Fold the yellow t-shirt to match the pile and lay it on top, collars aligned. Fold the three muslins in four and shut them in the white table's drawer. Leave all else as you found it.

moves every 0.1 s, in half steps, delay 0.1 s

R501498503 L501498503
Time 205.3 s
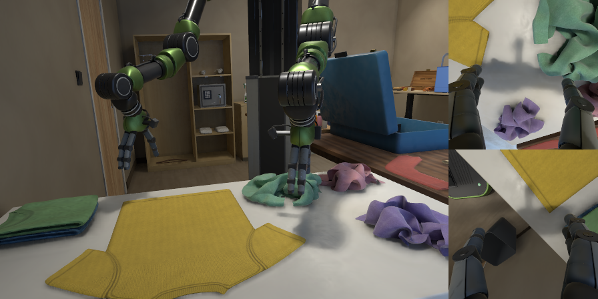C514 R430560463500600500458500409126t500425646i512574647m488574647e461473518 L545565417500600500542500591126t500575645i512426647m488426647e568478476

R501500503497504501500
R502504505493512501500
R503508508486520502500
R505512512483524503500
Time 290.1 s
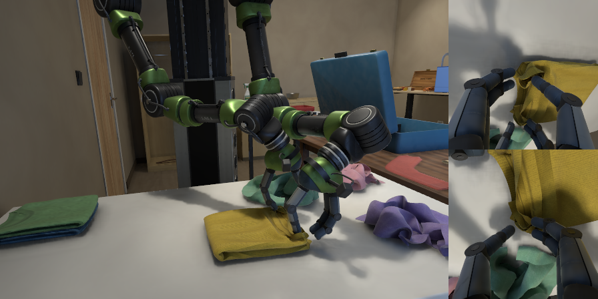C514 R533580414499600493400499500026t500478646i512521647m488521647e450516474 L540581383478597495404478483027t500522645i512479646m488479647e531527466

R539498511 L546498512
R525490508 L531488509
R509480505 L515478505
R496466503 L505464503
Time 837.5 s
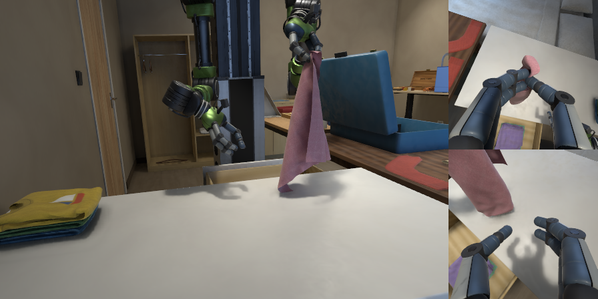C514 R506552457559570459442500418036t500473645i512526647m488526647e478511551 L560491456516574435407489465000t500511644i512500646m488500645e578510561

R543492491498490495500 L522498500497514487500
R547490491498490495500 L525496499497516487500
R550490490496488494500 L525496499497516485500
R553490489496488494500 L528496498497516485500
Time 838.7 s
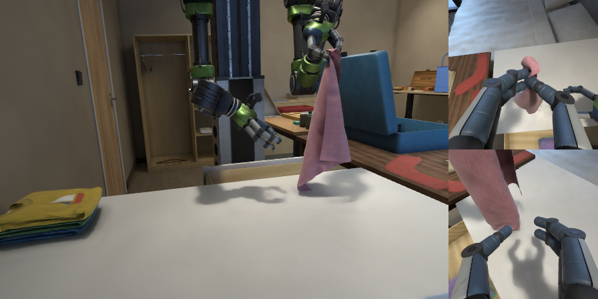C514 R534547450573562470461501408036t500473645i512526647m488526647e477512537 L574490454513566426401516496000t500511644i512501646m488500645e582510559

R552488486496490494500 L527498500497516485500
R548488489496490494500 L525496499497516485500
R546490490498490495500 L524496501498516486500
R543492491497490496500 L522496500497514487500
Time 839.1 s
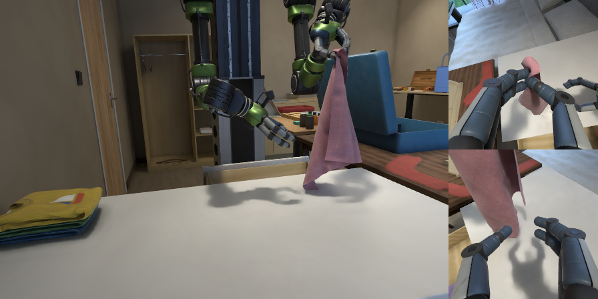C514 R544546448577558474468500405036t500473645i512526647m488526647e479511531 L579490453512563423403525506000t500511644i512501646m488500645e583510558

R538492492497490496500 L520496501497512487500
R525494495 L513498502
hold
hold
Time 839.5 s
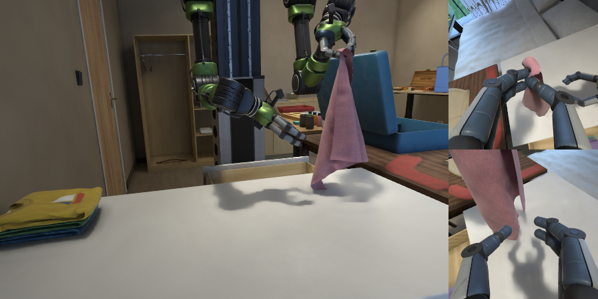C514 R550545446579557477473500404036t500473645i512526647m488526647e480511526 L583489453511561421406531512000t500511644i512501646m488500645e584510557

hold
hold
hold
hold
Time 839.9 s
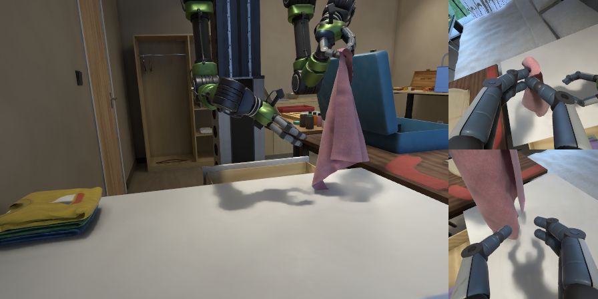C514 R550545446579556477473500404036t500473645i512526647m488526647e481511526 L582489453511561422406531512000t500511644i512501646m488500645e584510557

L499498502500502500500
L499498502
hold
hold
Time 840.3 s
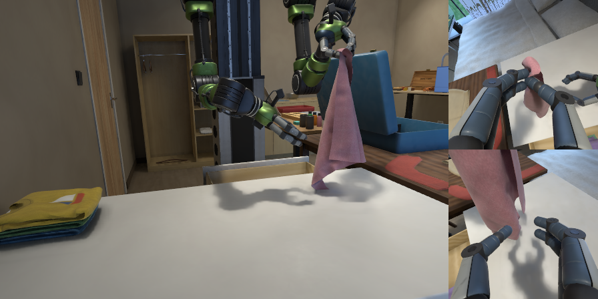C514 R550545446579556477472500404036t500473645i512526647m488526647e481511526 L582489453510561421406531512000t500511644i512501646m488500645e584509556

hold
hold
hold
hold
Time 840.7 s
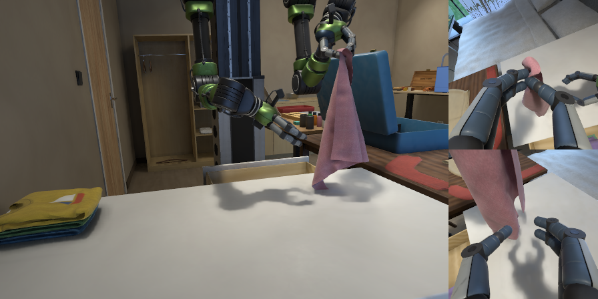C514 R550545446579556477472500404036t500473645i512526647m488526647e481511526 L582489453510561421406531512000t500511644i512501646m488500645e584509556

hold
hold
hold
hold
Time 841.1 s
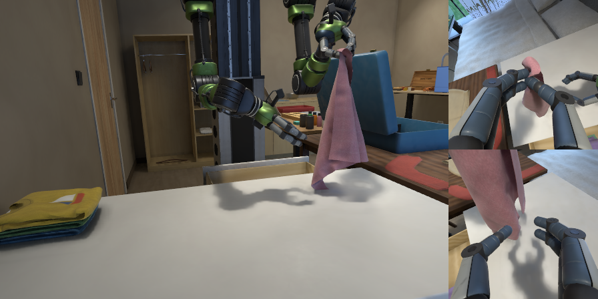C514 R550545446579556477472500404036t500473645i512526647m488526647e481511526 L582489453510561422406531512000t500511644i512501646m488500645e584509556

hold
hold
hold
hold
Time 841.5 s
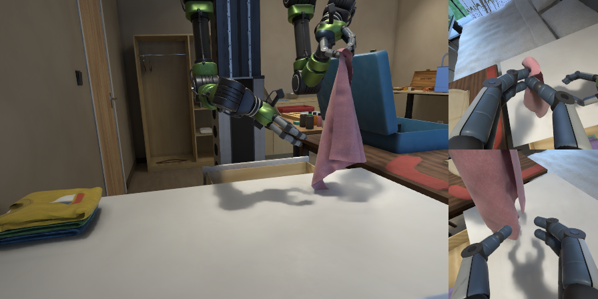C514 R550545446579556477472500404036t500473645i512526647m488526647e481511526 L582489453510561422406531512000t500511644i512501646m488500645e584509556

hold
hold
hold
hold
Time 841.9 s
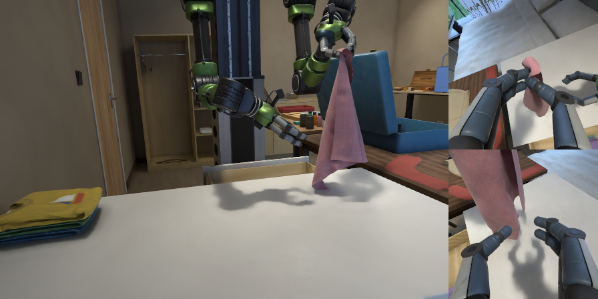C514 R550545446579556477472500404036t500473645i512526647m488526647e481511526 L582489453510561422406531512000t500511644i512501646m488500645e584509556

hold
hold
hold
hold
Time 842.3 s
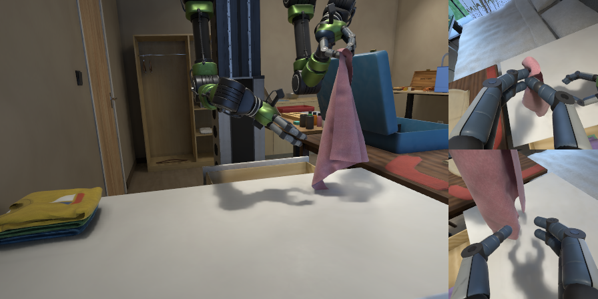C514 R550545446579556477472500404036t500473645i512526647m488526647e481511526 L582489453510561422406531512000t500511644i512501646m488500645e584509556

hold
hold
R514508498500502500500
R530518495500506500500
R542526492500508500500
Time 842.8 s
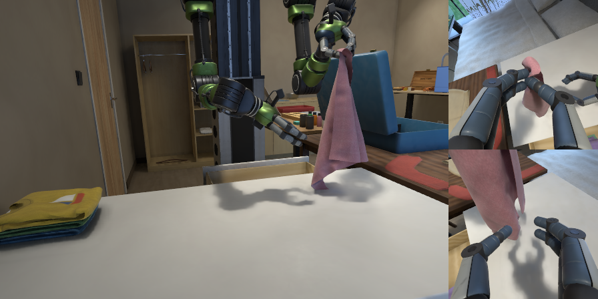C514 R551545446579556477472500404036t500473645i512526647m488526647e481510526 L582489453510561421406531512000t500511644i512501646m488500645e584509556

R548530489499510497500
R554530487499510497500
R556528486498510499500
R556524486500508500500
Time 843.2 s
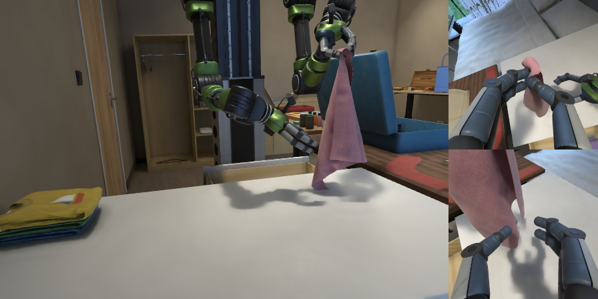C514 R559550443578556473467500406036t500473645i512526647m488526647e483510524 L582489453510561422406531512000t500511644i512501646m488500645e584509556

R556520486
R552516486
R546512485
R530506490
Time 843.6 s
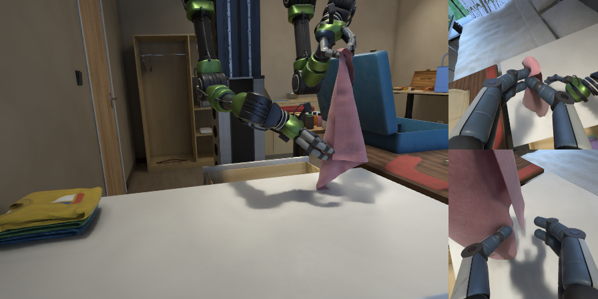C514 R569555440577556470464500407036t500473645i512526647m488526647e486509519 L582489453510561422406531512000t500511644i512501646m488500645e584509556

hold
hold
hold
hold
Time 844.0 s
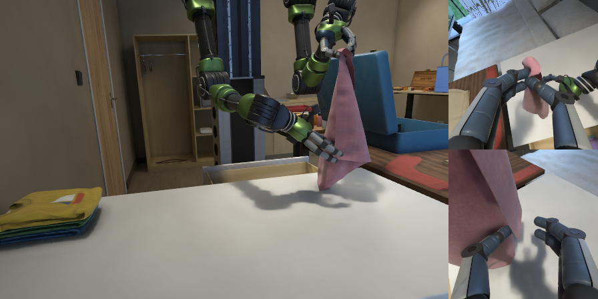C514 R573556439577556470464500407036t500473645i512526647m488526647e488508517 L583489453510561422406531512000t500511644i512501646m488500645e584509556

R499500502
hold
hold
hold
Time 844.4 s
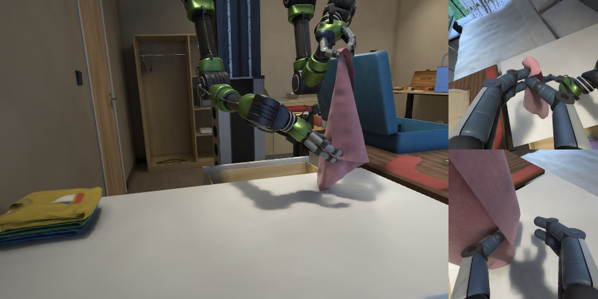C514 R573556439577556470464500407036t500473645i512526647m488526647e488508517 L582489453510561422406531512000t500511644i512501646m488500645e584509556

hold
hold
hold
hold
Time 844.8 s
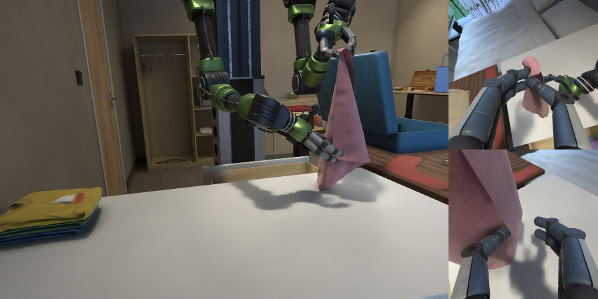C514 R573556439577556470464500407036t500473645i512526647m488526647e488508517 L582489453510561421406531512000t500511644i512501646m488500645e584509556

hold
hold
hold
hold
